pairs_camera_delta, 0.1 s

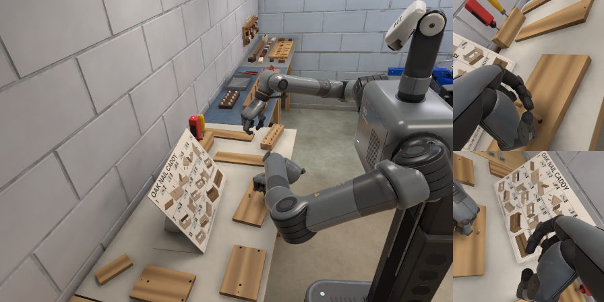R 116 -81 1270, 8 82 56, -82 38 -42, 12, tips 17 27 107, 26 66 109, 6 44 75, -13 41 66. L 152 176 1222, -6 82 56, 62 47 -63, 0, tips 17 -36 108, 25 -54 110, 6 -45 64, -14 -43 57. Base. Camera 892, -8 -82 -57

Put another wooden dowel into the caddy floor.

R: position x=+0 y=+0 z=-1 rotation rx=-0.1 ry=+0.2 rz=-0.1 grip=+1 thumb thumb_x=+0 thumb_y=-1 thumb_z=+0 index index_x=+0 index_y=+0 index_z=+0 middle middle_x=+0 middle_y=+0 middle_z=-1 ring ring_x=+0 ring_y=+0 ring_z=+0 | L: position x=+0 y=+1 z=+1 rotation rx=-0.1 ry=-0.1 rz=-0.1 thumb thumb_x=+1 thumb_y=-3 thumb_z=-1 index index_x=+0 index_y=+4 index_z=-2 middle middle_x=+0 middle_y=+0 middle_z=+3 ring ring_x=+0 ring_y=+1 ring_z=+2
